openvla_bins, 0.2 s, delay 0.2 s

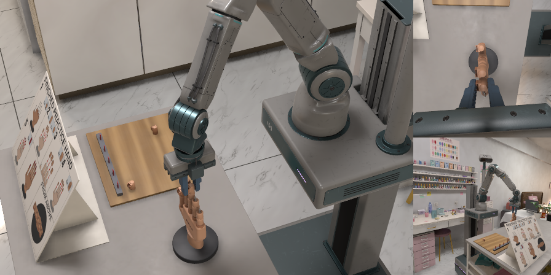R -39 119 1643, 0 70 71, 90 -32 31, 20. Base. Camera 1470, -1 -70 -71

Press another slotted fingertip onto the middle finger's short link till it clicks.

128 128 128 128 128 128 71 128 128 128
